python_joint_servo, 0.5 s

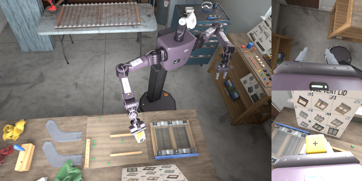R joints 110 90 -113 81 -47 6 83, 553 -598 255, 65 0 -76, 0 -100 0, 42. L joints 90 111 -95 132 -64 -5 90, 355 385 204, 35 -11 -93, -34 -94 -1, 62. Torso joints 789. Base. Camera 868 -822 1404, -51 27 -82, 45 89 2
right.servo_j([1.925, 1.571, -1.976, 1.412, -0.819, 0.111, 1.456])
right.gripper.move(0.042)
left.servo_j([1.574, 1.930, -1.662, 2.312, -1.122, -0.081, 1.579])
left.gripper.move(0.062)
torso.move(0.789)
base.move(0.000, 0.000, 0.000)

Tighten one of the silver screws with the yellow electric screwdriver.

right.servo_j([1.887, 1.474, -1.978, 1.396, -0.781, 0.113, 1.515])
right.gripper.move(0.032)
left.servo_j([1.574, 1.929, -1.663, 2.310, -1.121, -0.081, 1.578])
